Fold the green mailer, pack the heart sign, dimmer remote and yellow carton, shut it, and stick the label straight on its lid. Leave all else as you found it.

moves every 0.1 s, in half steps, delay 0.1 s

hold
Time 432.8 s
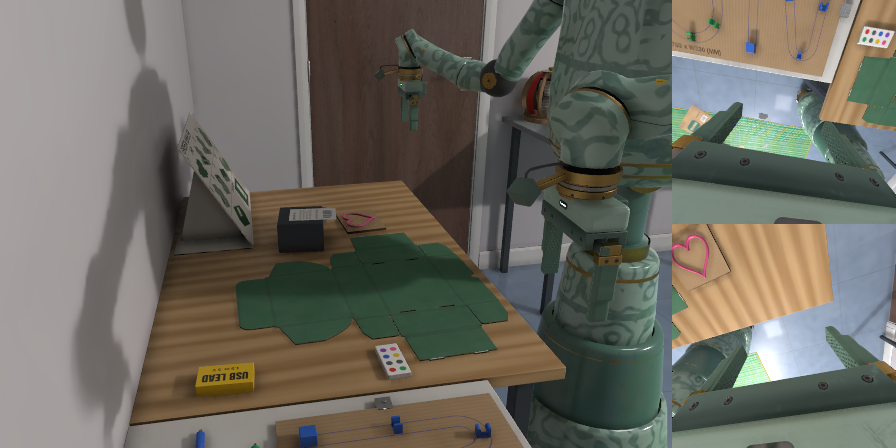C522 R550596665500600501491499600110e599556614 L569591405501600500490500600110e636518386

R500498500 L500498500
hold
Re503510508 Le499502496
Re506518511 Le499504494
Re508520515 Le501504494
R500496502e509520519 L500496500e501504494
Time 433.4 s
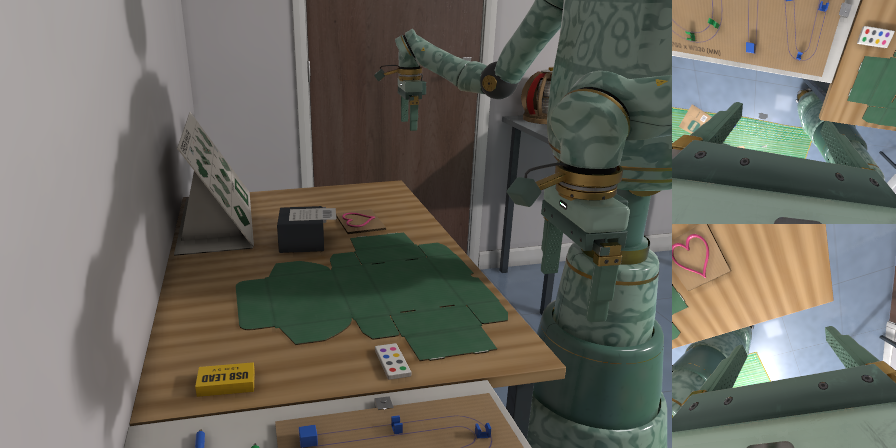C522 R550596665500600501491499600110e599558615 L569591405501600500491500600110e636518385

Re509522521 Le501506492
Re512524524 L502498500e501506492
Re515526530 Le499506492
Re518524536 Le499506492
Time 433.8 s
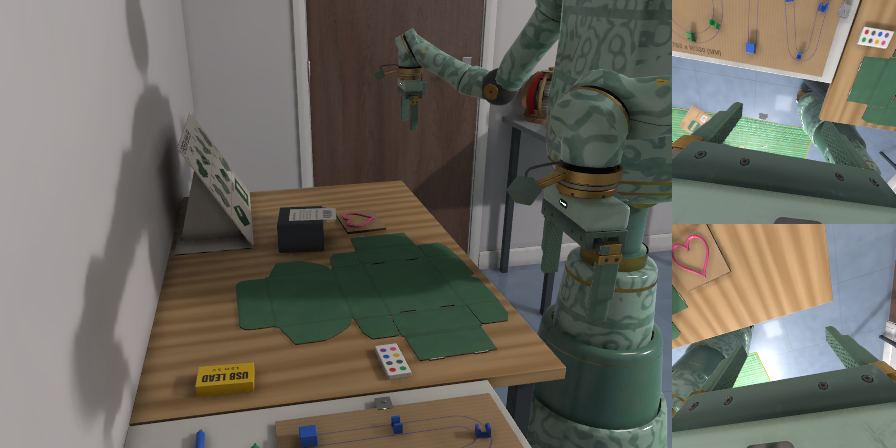C522 R550596665500600501491499600110e601563619 L569591405501600500491500600110e636519384

R502498502e518522538 Le499506492
Re518518540 Le499504494
Re523512545 Le499502494
Re526506549 Le499502494
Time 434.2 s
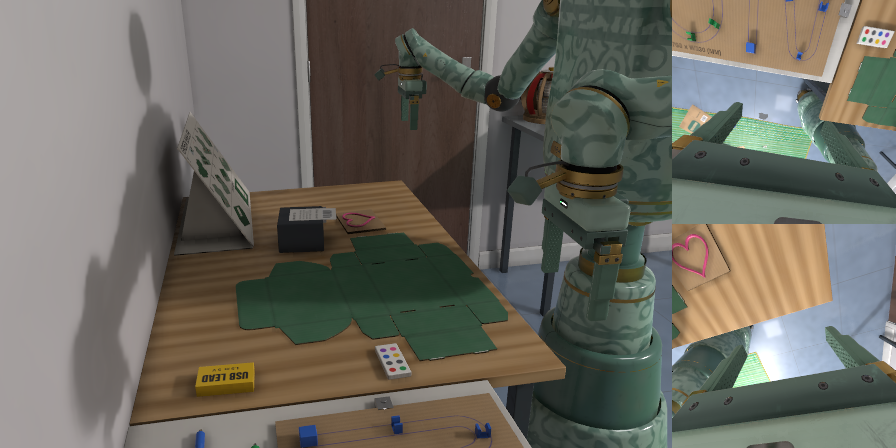C522 R551596665500600501491499600110e605568627 L569591405501600500490500600110e636520382

Re524504547 Le499500496
Re519504542 L502500502e497498496
Re516504536 Le498496498
Re511504533 Le498494500
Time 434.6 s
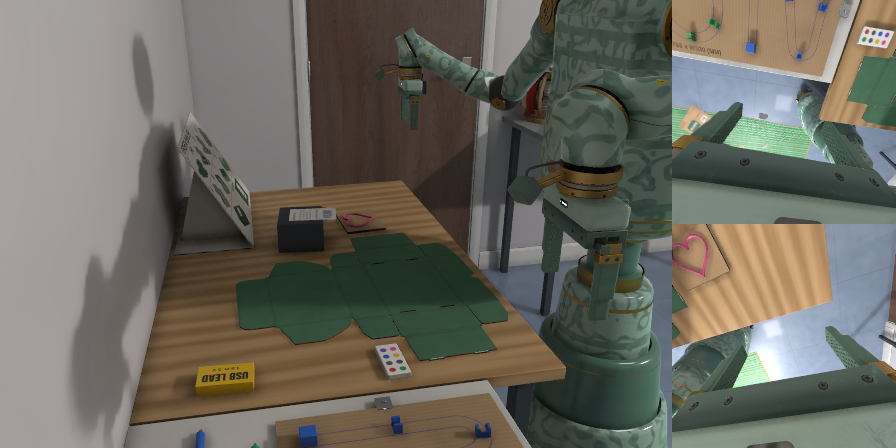C522 R550596665500600501490499600110e610569637 L569591405501600500490500600110e635520381

Re508504527 Le498494500
Re507504521 L500500500e498494502
Re505504517 Le498496502
hold
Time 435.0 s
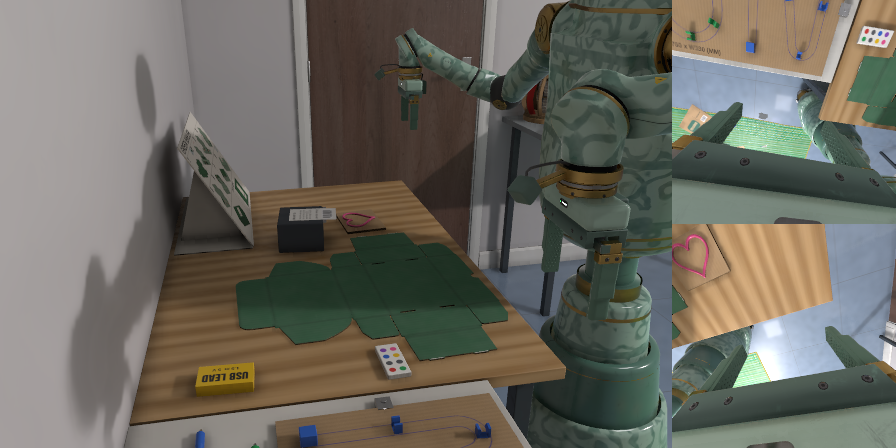C522 R550596665500600501490499600110e612570644 L569591405501600500490500600110e635519381

Re503502508 L500502500e500500502
hold
hold
R500500500
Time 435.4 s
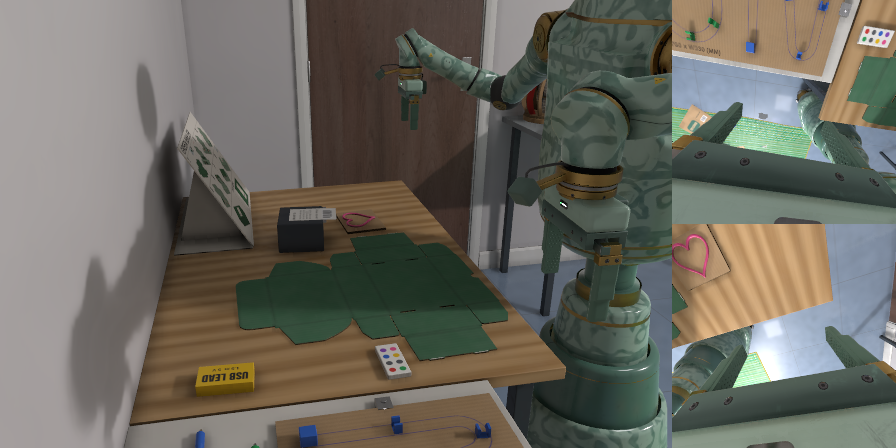C522 R551596665500600501490499600110e613571646 L569591405501600500490500600110e635519382

hold
hold
hold
B499498501
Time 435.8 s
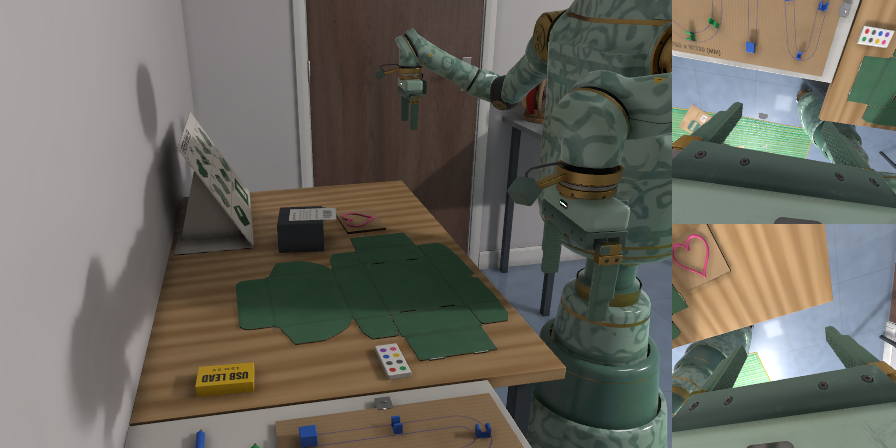C522 R550596665500600501490499600110e613571645 L569591405501600500490500600110e635519382

B495493504
B489486509
B483479513
B479473516
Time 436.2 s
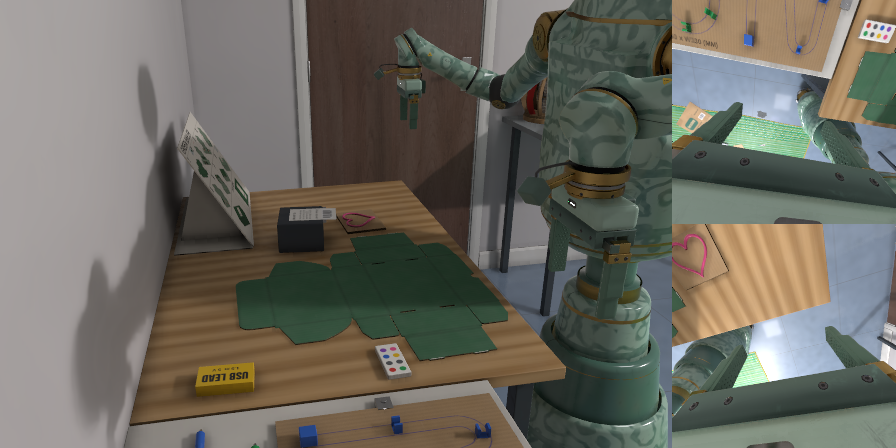C522 R550596667501600501488499599110e613571648 L574591408501600500488500599110e639519385

B477470518
B477470519
B478472517
B481476514
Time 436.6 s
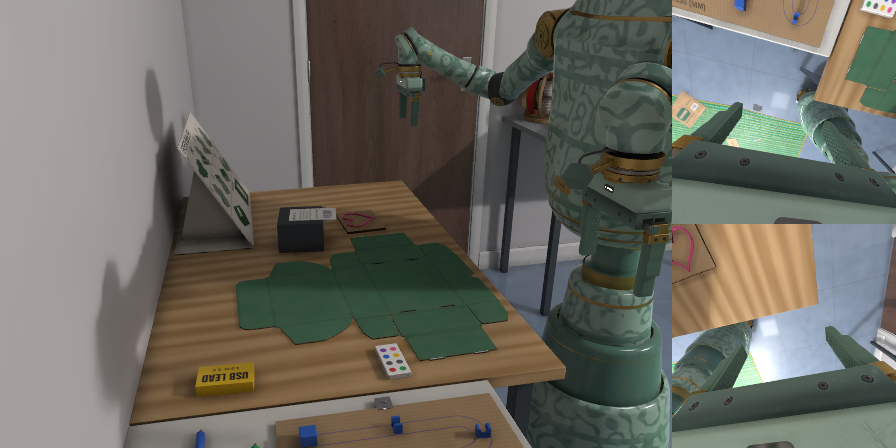C522 R551596677500600501483499599110e615571660 L589591419501600500483500599110e655519399

B486482511
B492490506
hold
hold
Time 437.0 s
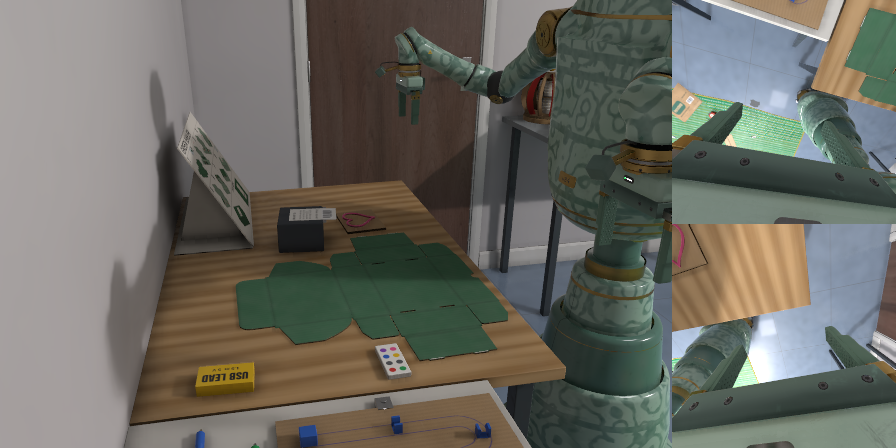C522 R552596682500600500480500598110e616571668 L597591425501600500480500598110e664519408

hold
hold
hold
L482508515
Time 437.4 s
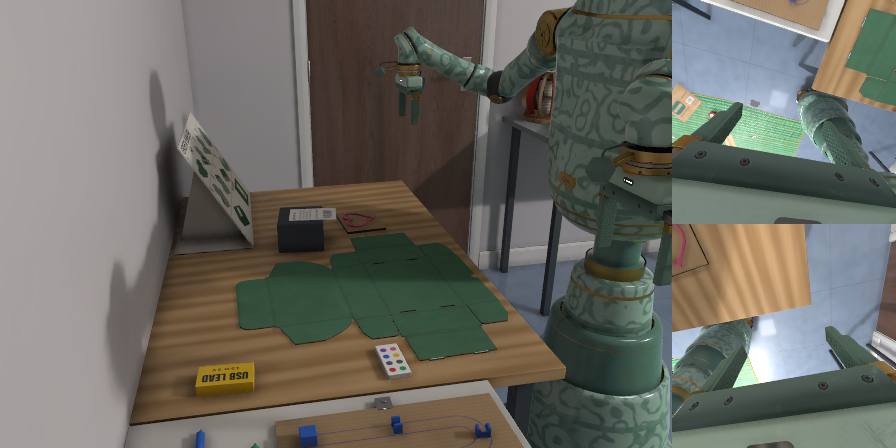C522 R552596681500600501480499598110e616571668 L596591425501600500480500598110e664519408

L465520524e471660496
L457526525e457660509
L445526535
L432530547
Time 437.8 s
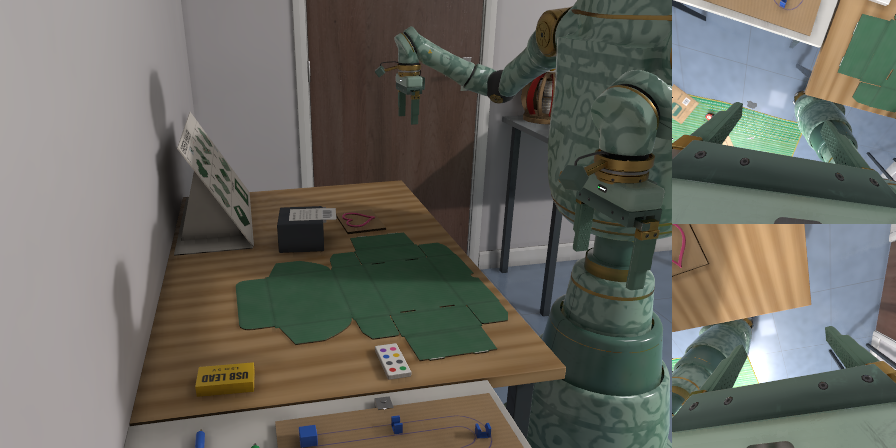C522 R552596681500600501480499598110e616570668 L589595430501600501480500598110e659543408

L427534552
L425536552
L427536552
L429536552
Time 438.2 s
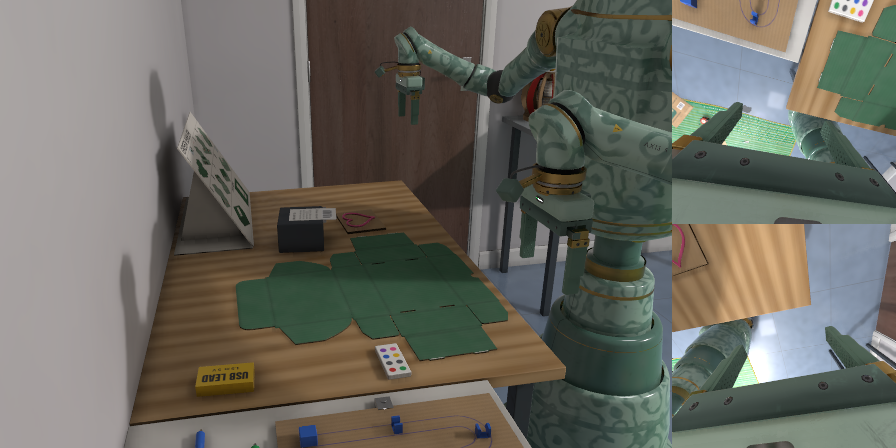C522 R552596681500600501480499598110e616570668 L572603441501600500481500598110e640560415

L429536550e431548551
L429536550e434546557
L429536550500498502500
L429536550
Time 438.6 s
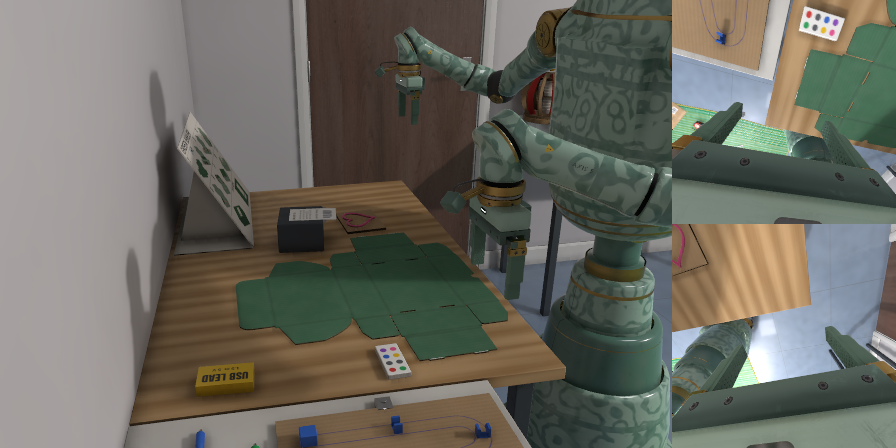C522 R552596681500600501480499598110e616571668 L556611452501600500481500598110e623570426

L429536550
L429538552
L429538550
L429536550
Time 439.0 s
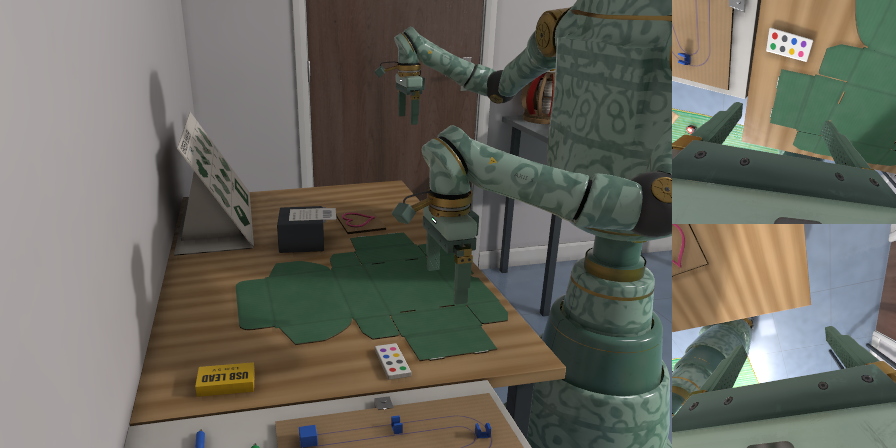C522 R552596681500600501480499598110e616570668 L540619464501600500480501598110e609575441

L451526534
L482512513501500504500
hold
hold
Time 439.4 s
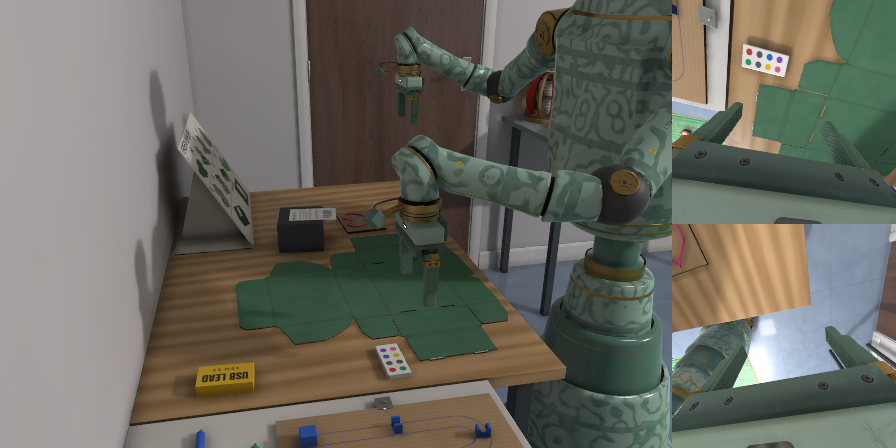C522 R552596682500600501480499598110e616570668 L531623470500600500480500598110e601575451

hold
hold
hold
R500500500502498500500
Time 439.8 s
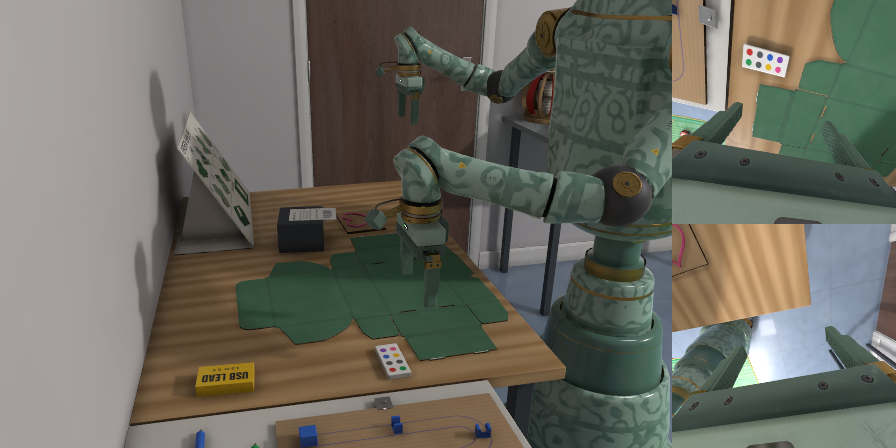C522 R552596682500600501480499598110e616571668 L531623470500600500480500598110e601576451

R498502502504496499500
R494506503508494501500
R491508505514492500500
R487510506518488499500
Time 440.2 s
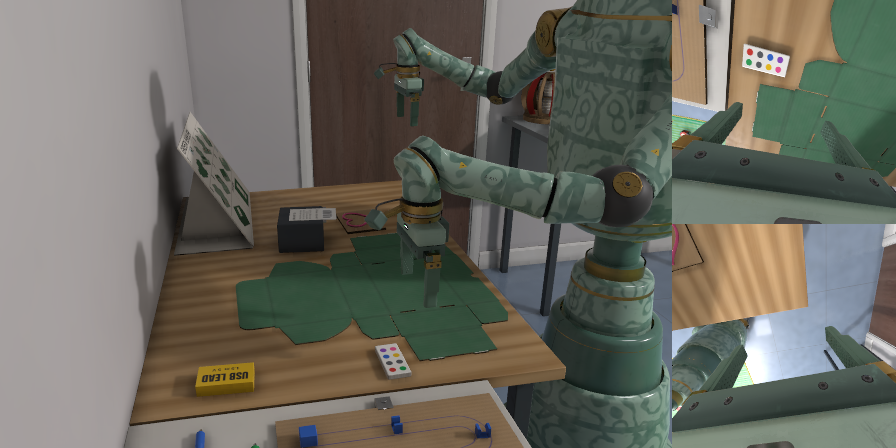C522 R551597682500600505477495597110e615571668 L531623470500600500480500598110e601576451

R483510507520484501500e493504495
R477510508524480500500e495504495
R471510507529478502500e491508491
R462508502531474505500e490512489
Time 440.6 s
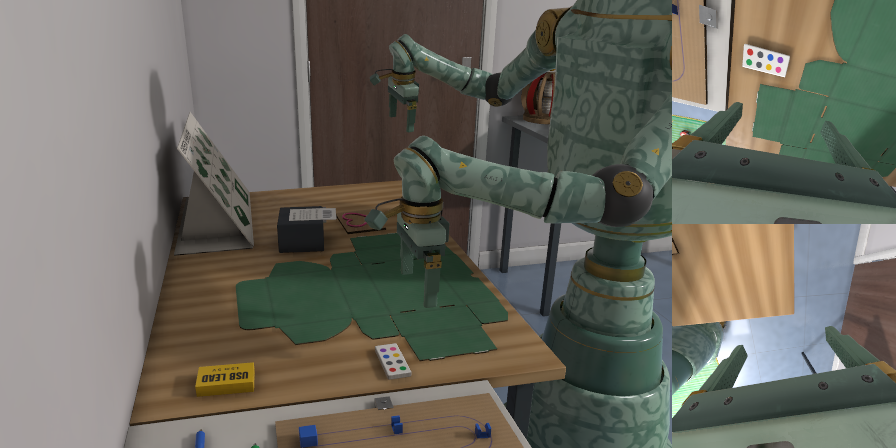C522 R546600684499597523464478591110e614572667 L531623470500600500480500598110e601575451

R451504496533468507500e490512489
R442500489534466511500e488512488
R430496481537462515500e488514486
R420490466537456516500e485514484
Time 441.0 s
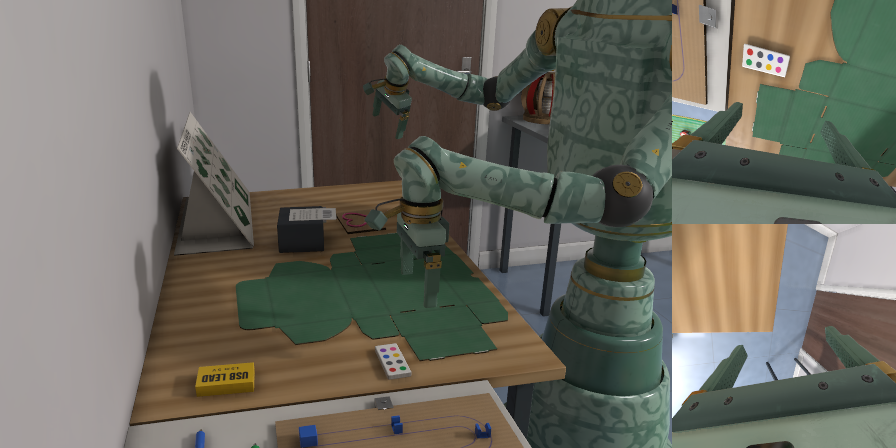C522 R534601682484588545446454571110e611574664 L531623470500600500480500598110e601575451

R411482447536452521500e485514482
R405476426535448527500e485516482
R402472402535442531500e485516480
R403466382533438531500e482516478
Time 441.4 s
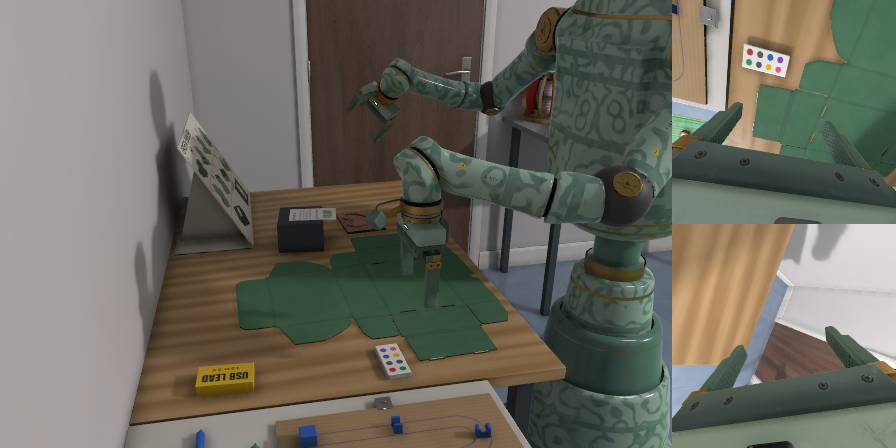C522 R514597668451568554437430532110e607577661 L532623470500600500480500598110e601575451

R404458377537436531500e480514479
R407452387545436531500e478512477
R412448390553436530500e476510475
R420446379559436529500e472508476
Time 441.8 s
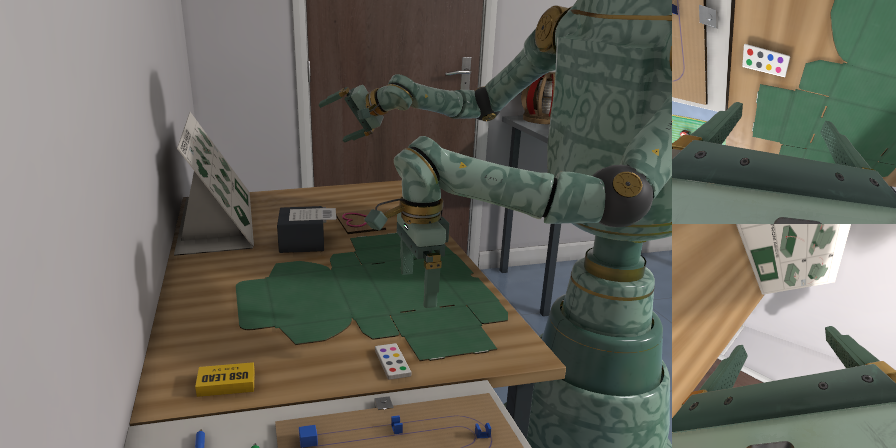C522 R493587642416538539452415479110e602580656 L531623470500600500480500598110e601575451

R433448357561434531500e470506474
R450452336564432533500e468502475
R469460325568432534500e468500475
R485464324573434537500
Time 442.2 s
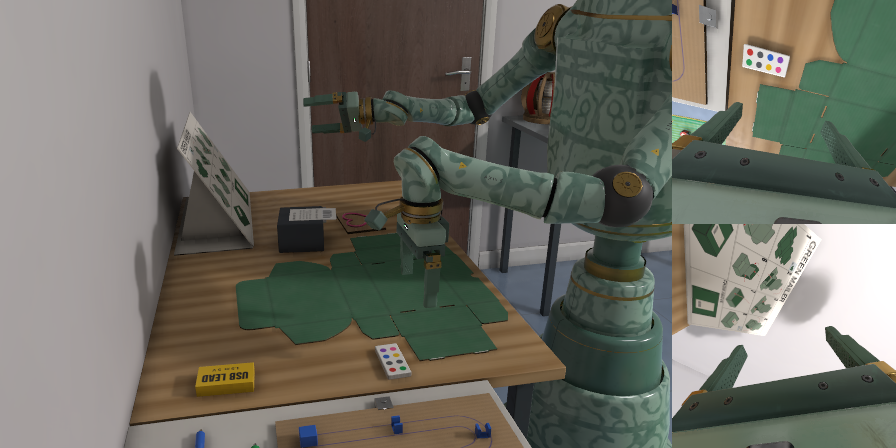C522 R480576609400505502496432427110e595581650 L531623470500600500480500598110e601575451

R500466334573436539500
R517474339573436541500
R534488345574436543500
R550508353574438543500
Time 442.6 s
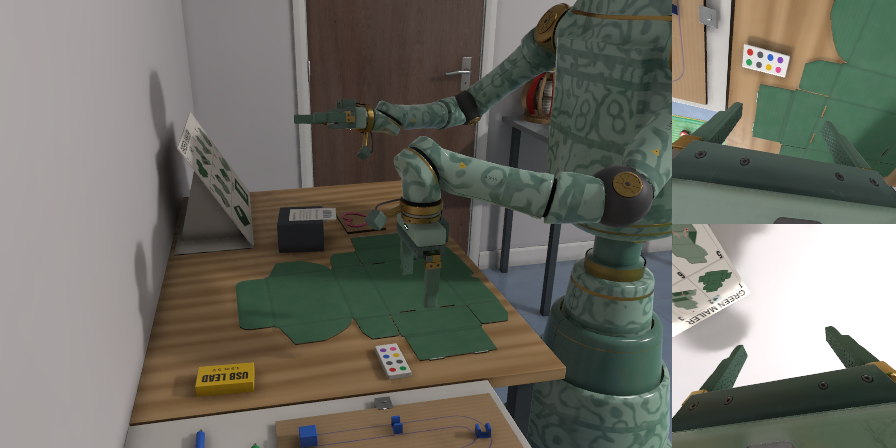C522 R482570572413488452550486414110e587580644 L531623470500600500480500598110e601576451

R560528365576438543500
R567546382576438543500
R568562404573440541500
R569576426571440538500
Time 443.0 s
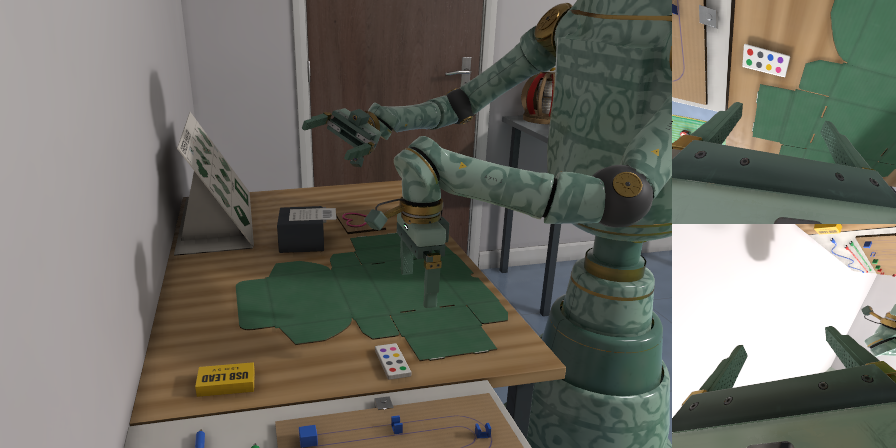C522 R495578544448502415576547455110e580578638 L531623470500600500480500598110e601576451

R565586451570442536500
R559590475570444536500e472478478
R552590496568444532500e474482478
R543586518565446528500e475480480
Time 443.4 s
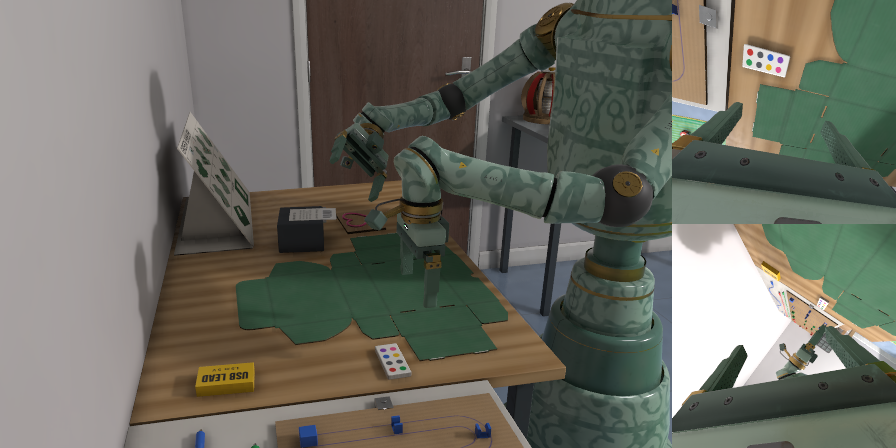C522 R509597534481540410563575520110e574574633 L531623470500600500480500598110e601575451

R532580536563450527500e477478481
R522570547560454523500e479478479
R515560556558456519500e479480481
R506550562555460518500e479480483
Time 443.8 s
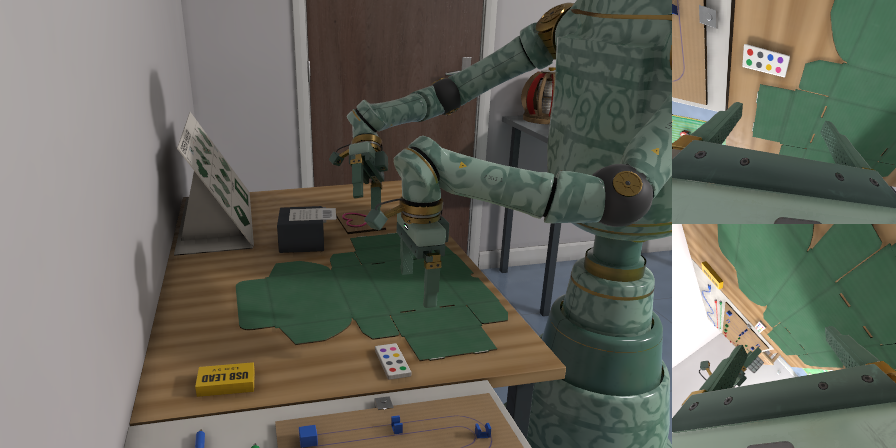C522 R515615543500575434530563572110e569569629 L531623470500600500480500598110e601575451

R498540567553464514500e481482483
R494526566549468513500e485482484
R492518564542472510500e488484488
R491510558538474508500e488486488
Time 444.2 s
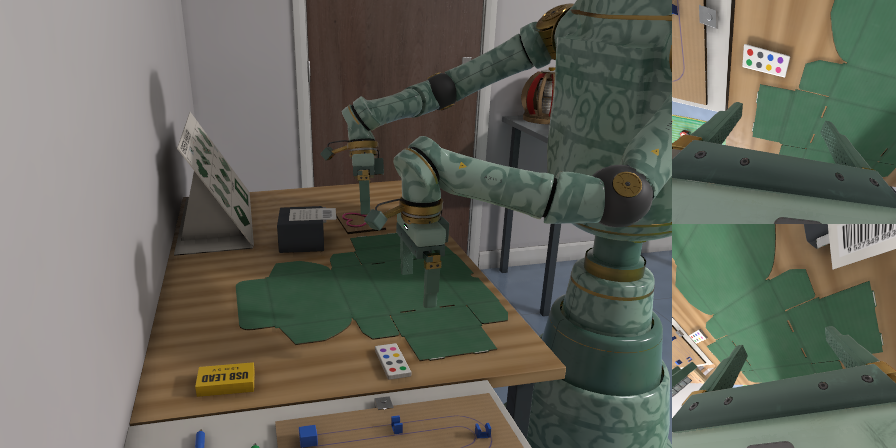C522 R514623557503595468502532595110e565565626 L531623470500600500480500598110e601575451

R490506552535478507500e490488489
R489500546529482506500e491488491
R490496538523486505500e493490493
R492496530519490503500e495494493
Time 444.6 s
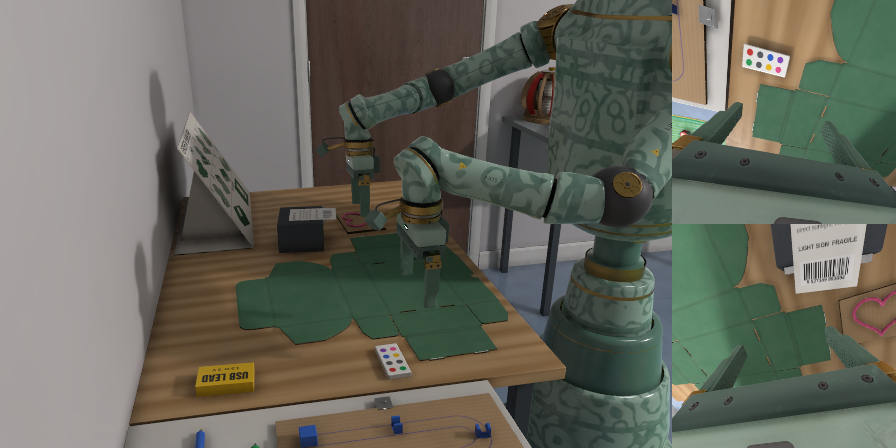C522 R512624569501600492485508598110e563563624 L531623470500600500480500598110e601576451

R495498521512494502500
R498498510506496501500
hold
hold
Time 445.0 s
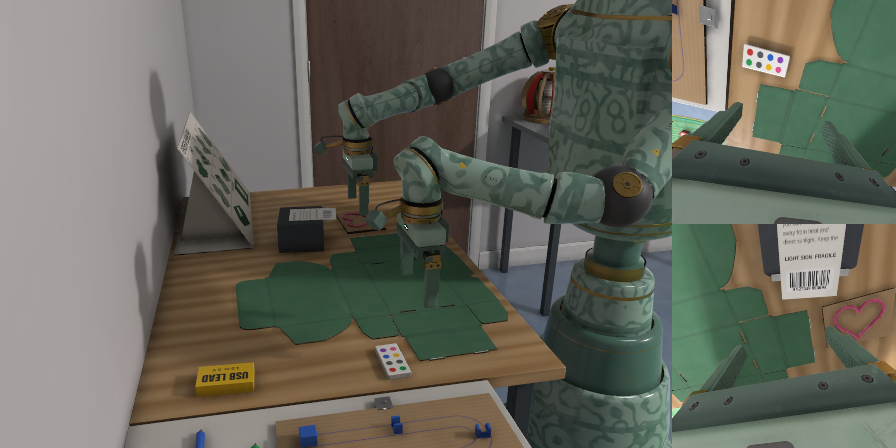C522 R510623572500600500480500598110e562562623 L531623470500600500480500598110e601576451

hold
hold
hold
hold
R502498500
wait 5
R483536493502500500460 L477536508500500500460
R465572483502500500460 L454570515500500500460
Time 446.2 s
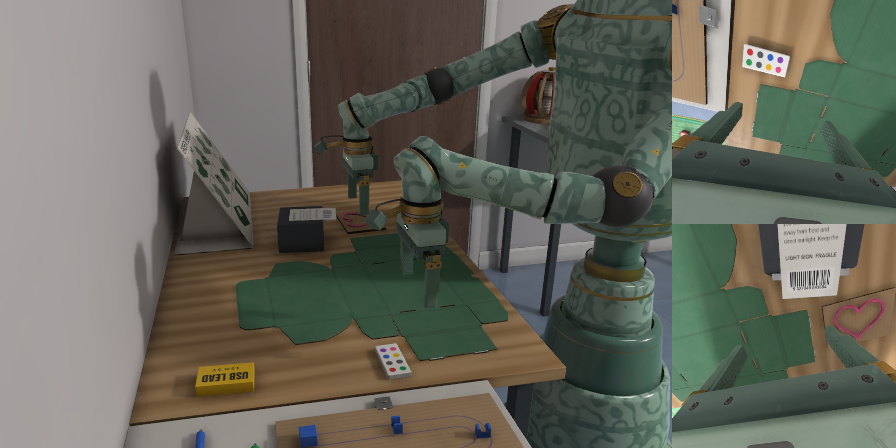C522 R510624572500600500480500598107e562562623 L531624470500600500480500598110e601576451

R458584480500500500460 L446582519500502500460
R461576482500500502460 L450576516500502500460
R474566486500500502460 L467564511500500502460
R487556492500500502466 L488552502498500502470
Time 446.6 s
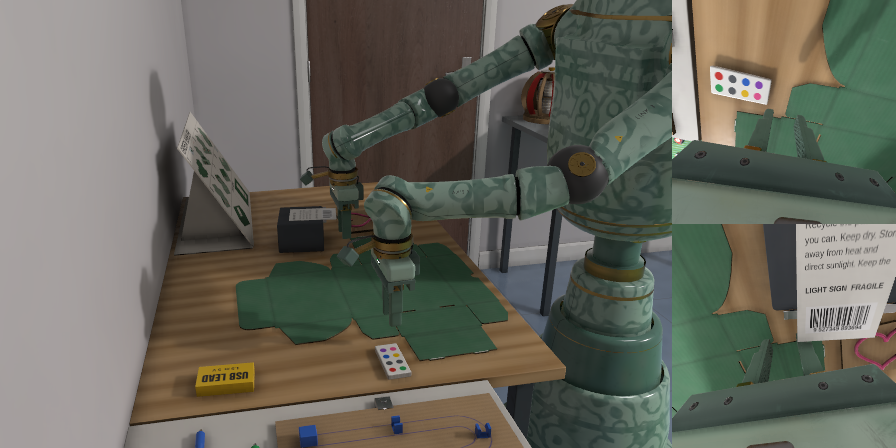C522 R502642568501600500480500598025e562565605 L520641473501600501481500598019e591571465

R493536497 L498536490498500502500
R498516498 L501518482
L502506486
R500498500500500502500
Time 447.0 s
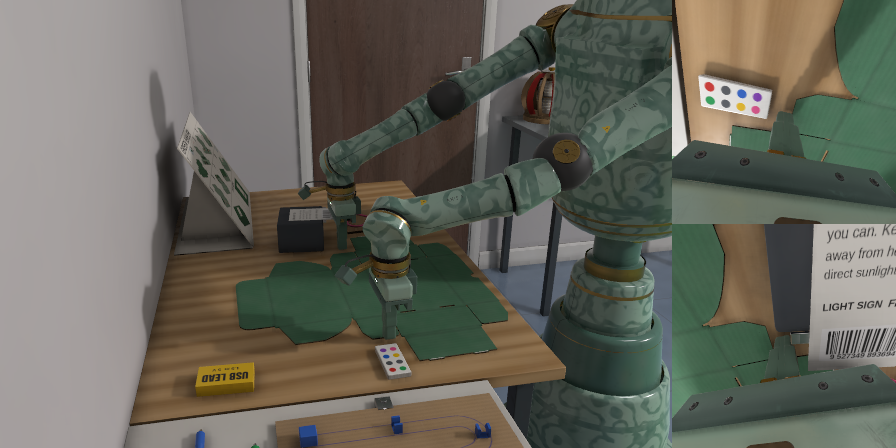C522 R501649567501600500480500598000e562565592 L520648471500600500481500598000e588568472

R500498500
hold
hold
hold
R502500500 L502500500
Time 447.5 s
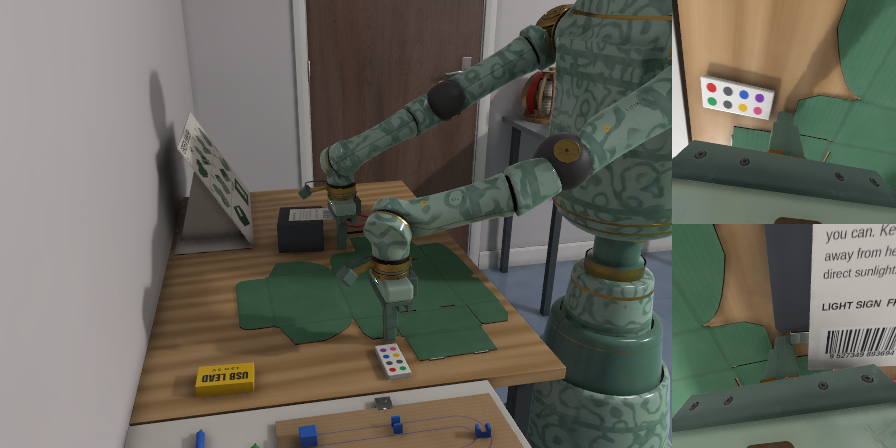C522 R501648567500600500480500598000e562565592 L520648471500600500481500598000e588568472

L502502500
R500502500
R500502500 L500502500
R502502500 L500502500
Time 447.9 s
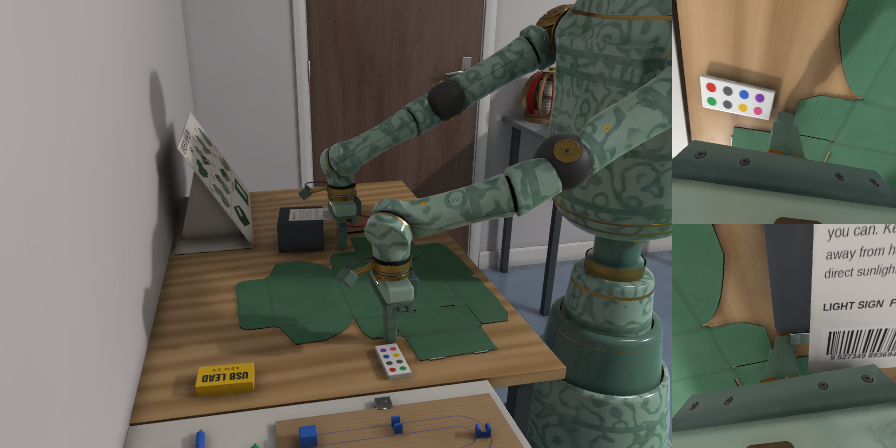C522 R501649567500600500480500598000e562565592 L520649470500600500481500598000e588568472

L502502500
R500502502 L502504500
R500502500
R502502498 L500500500
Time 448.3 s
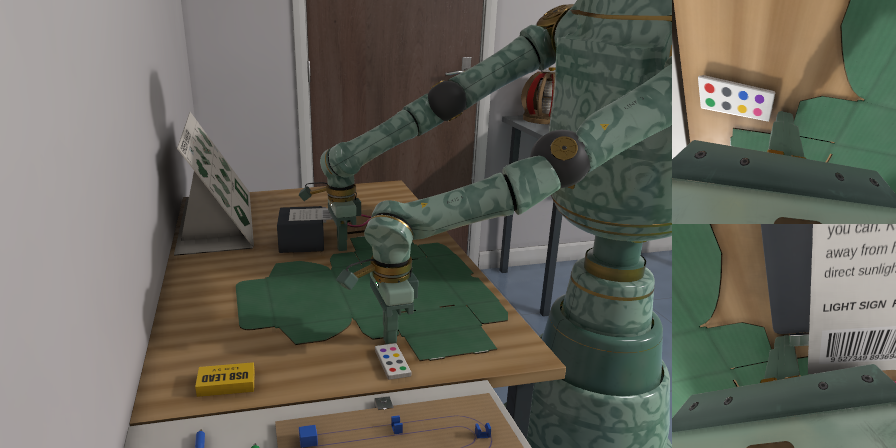C522 R501650567500600500480500598000e563565590 L520650471500600500481500598000e587567473

hold
hold
hold
L500502500
R500500500
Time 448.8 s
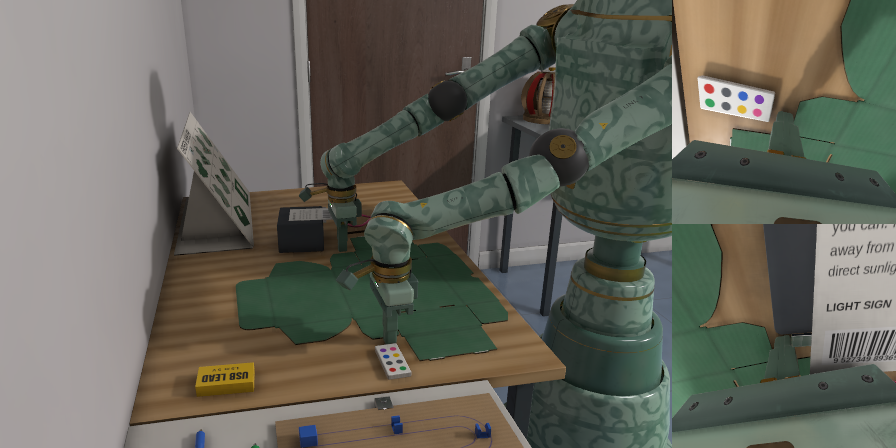C522 R501650567500600500480500598000e563565589 L520650470500600500481500598000e587567473

R500502502 L500502502
R502502500
R502502500 L502504500
hold
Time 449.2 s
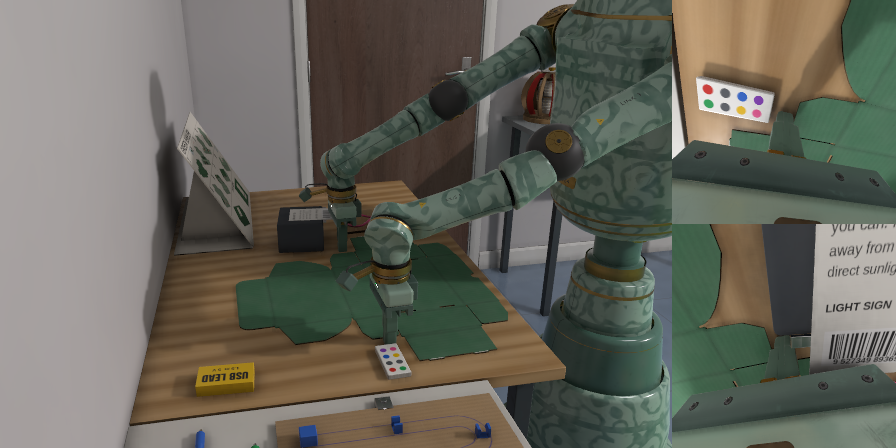C522 R501650567500600500480500598000e563564588 L520650470500600500481500598000e585565475

hold
Re503488469
hold
hold
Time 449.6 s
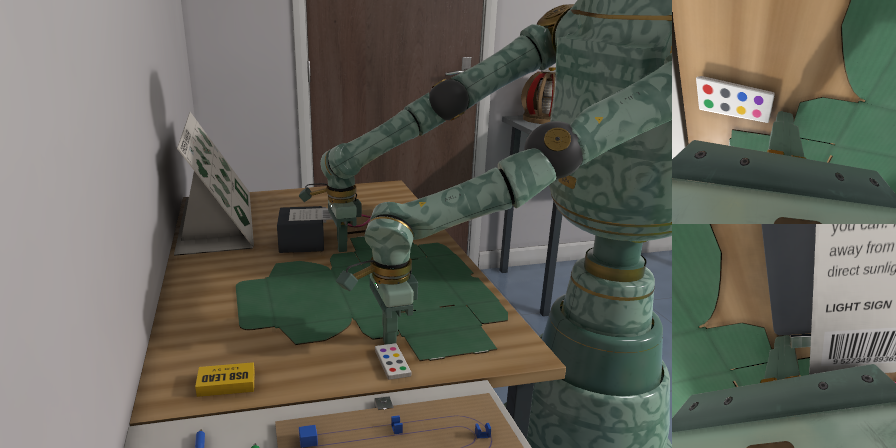C522 R501650567500600500480500598000e563563585 L520650470500600500481500598000e585564476

hold
R500492500e498518551 L500492500
R500480500e496524576 L502480500
R500482502e497512545 L502482502
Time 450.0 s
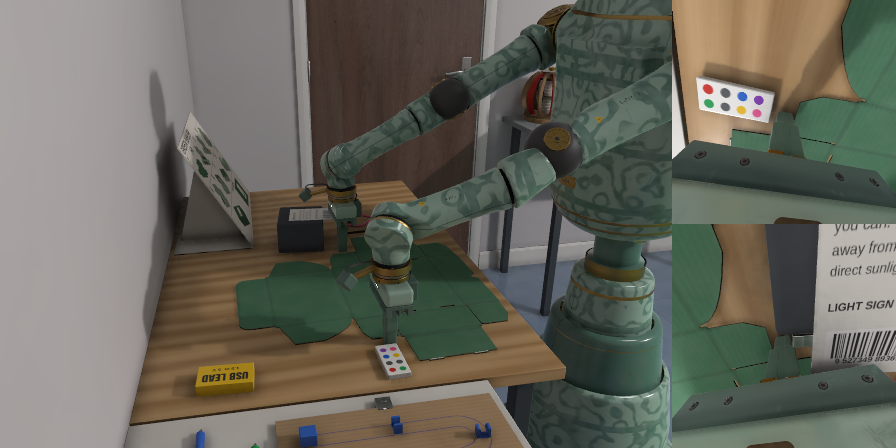C522 R501650567500600500480500598000e563564588 L520650470500600500481500598000e585564476

Re498502512
hold
L500498500
hold
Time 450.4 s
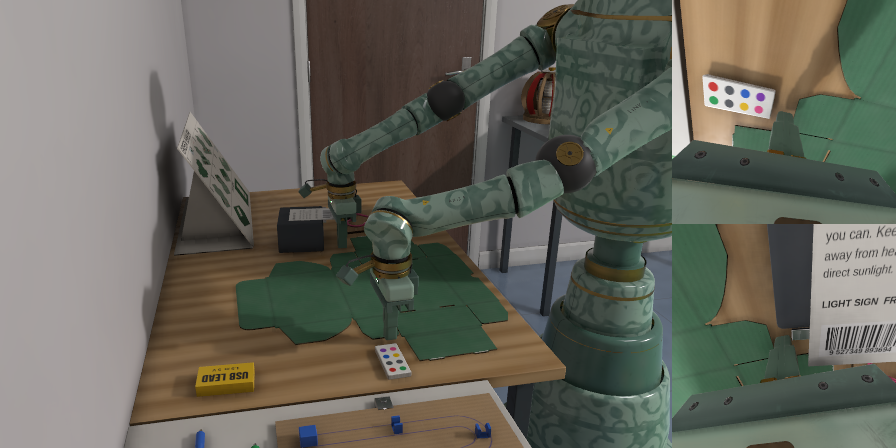C522 R501648567500600501480499598000e562565594 L520648470500600500481500598000e588569471

R502498500
R502496500
Re497514521 L500498500e510520484
Re495524531 L500496500e514536475
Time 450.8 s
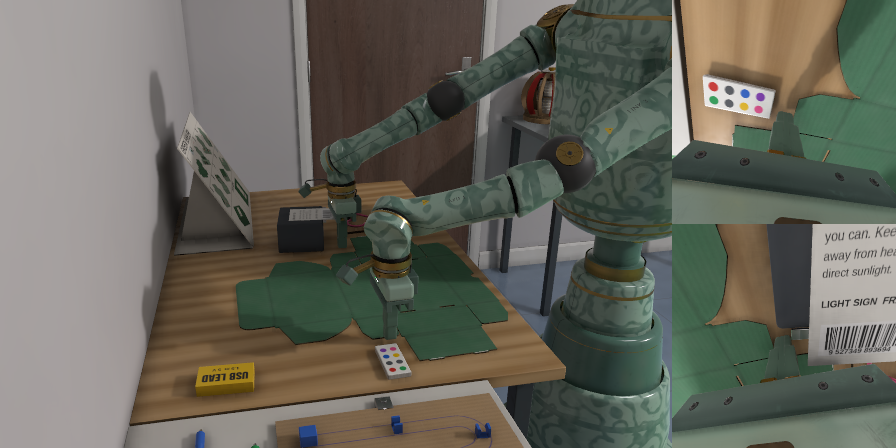C522 R501647567500600500480500598000e562566594 L520648470500600500481500598000e588569471

Re493530535 Le512542474
Re491530536 Le508542472
Re491532534 L502498500e508546474
R500496500e489534532 Le506548475
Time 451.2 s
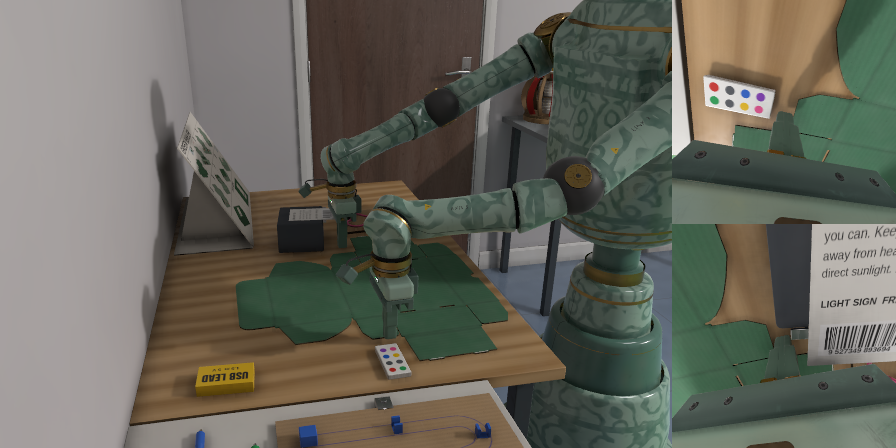C522 R501647567500600500480500598000e561572602 L520647470500600500481500598000e591577465

Re489534530 Le503548477
Re488534528 Le501546480
R502500500e488532524 Le499544480
Re487530522 Le498540484
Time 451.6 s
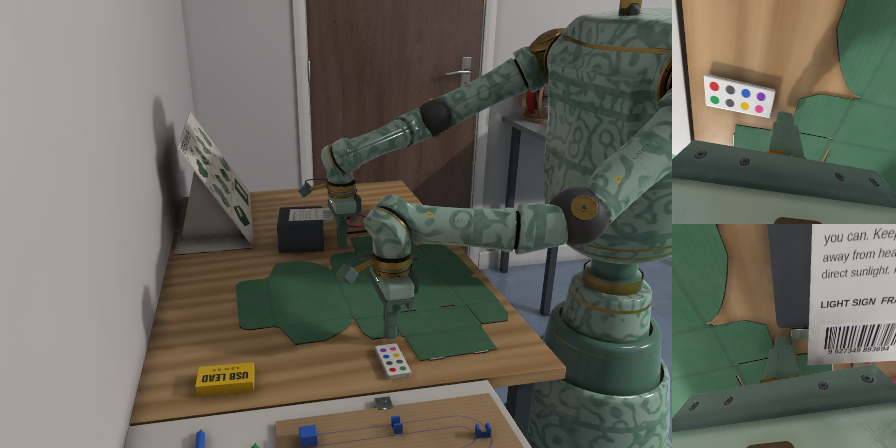C522 R501647567500600501480499598000e558580609 L520647470500600500481500598000e592588460

Re489526518 Le496536486
R500500500e490522514 L502500500e496530488
Re491516509 Le496524490
L500502502
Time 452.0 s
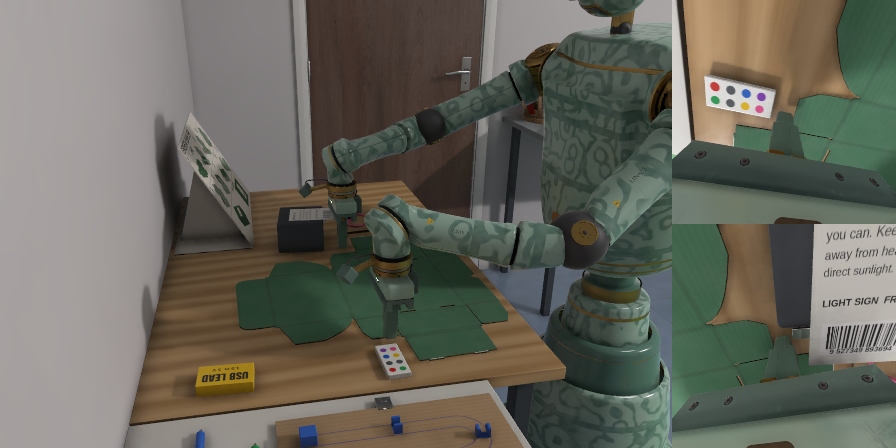C522 R501647567500600501480499598000e556586614 L520647470500600500481500598000e591596456

R502502500e496508503 Le497510496
L502500500
hold
hold
